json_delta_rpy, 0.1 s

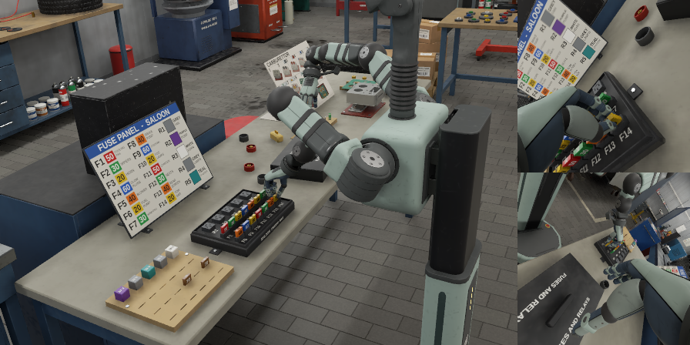R 520 -427 195, 0 0 -100, -14 99 0, 81, tips 13 -10 103, 18 89 104, 3 90 105, -11 90 102. L 463 -48 45, 4 3 -100, -100 -9 -4, 1, tips 12 -32 104, 20 -45 106, 5 -47 104, -9 -36 48. Base. Camera -355 1321 920, 48 -75 -44, -86 -51 -6

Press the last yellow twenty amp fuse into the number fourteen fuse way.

{"left": {"position": {"x": -0.3, "y": 0.7, "z": 3.4}, "index": {"index_x": 0.7, "index_y": -1.4, "index_z": 0.1}, "middle": {"middle_x": -0.1, "middle_y": -1.2, "middle_z": -0.8}}}
